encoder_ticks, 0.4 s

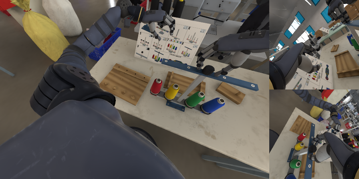R joints 93 27 -69 102 108 -75 -18, 438 19 309, 2 1 -100, -8 100 1, 42, tips 15 18 124, 24 76 126, 6 75 126, -10 40 65, -22 39 57. L joints 31 62 -11 103 114 -54 -41, 546 269 278, 36 -49 -79, -45 65 -61, 44, tips 15 -17 125, 24 -77 125, 6 -76 125, -10 -40 66, -22 -39 60. Torso joints 604. Base. Head 44 60. Camera 98 46 559, 36 35 -87, 70 -72 0
3106,2360,1265,3208,3277,1190,1847,42,15,18,124,24,76,126,6,75,126,-10,40,65,-22,39,57,2401,2752,1922,3222,3340,1429,1581,44,15,-17,125,24,-77,125,6,-76,125,-10,-40,66,-22,-39,60,604,0,0,2048,2549,2731

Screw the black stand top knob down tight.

3083,2227,1297,2993,3436,942,1358,42,15,19,124,24,76,126,6,75,126,-10,40,66,-22,39,59,2402,2753,1922,3223,3340,1429,1582,44,15,-17,125,24,-77,126,6,-76,125,-10,-40,66,-21,-39,60,604,0,0,2048,2548,2731
